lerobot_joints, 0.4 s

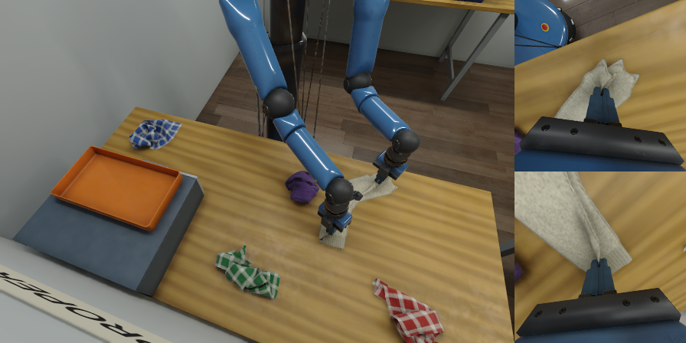R joints -22 39 44 0 -73 80, 640 6 33, 16 6 -99, 83 53 16, 3. L joints 5 7 93 0 -100 -63, 481 250 33, 0 0 -100, 85 53 1, 3. Torso joints 728. Base. Camera 900 -262 885, -54 5 -84, 16 99 -4
{"right_j1.pos": -21.6, "right_j2.pos": 38.7, "right_j3.pos": 43.8, "right_j4.pos": -0.1, "right_j5.pos": -72.8, "right_j6.pos": 79.6, "right_grip.pos": 4, "left_j1.pos": 4.9, "left_j2.pos": 7.2, "left_j3.pos": 93.0, "left_j4.pos": -0.1, "left_j5.pos": -99.9, "left_j6.pos": -62.8, "left_grip.pos": 4, "t1.pos": 728.0, "forward.pos": 0.0, "left.pos": 0.0, "turn_left.pos": 0.0}

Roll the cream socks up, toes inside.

{"right_j1.pos": -21.8, "right_j2.pos": 37.6, "right_j3.pos": 43.1, "right_j4.pos": -0.1, "right_j5.pos": -65.9, "right_j6.pos": 79.8, "right_grip.pos": 1, "left_j1.pos": 5.7, "left_j2.pos": 9.0, "left_j3.pos": 89.1, "left_j4.pos": -0.2, "left_j5.pos": -97.7, "left_j6.pos": -63.6, "left_grip.pos": 1, "t1.pos": 727.9, "forward.pos": 0.0, "left.pos": -0.1, "turn_left.pos": 0.0}
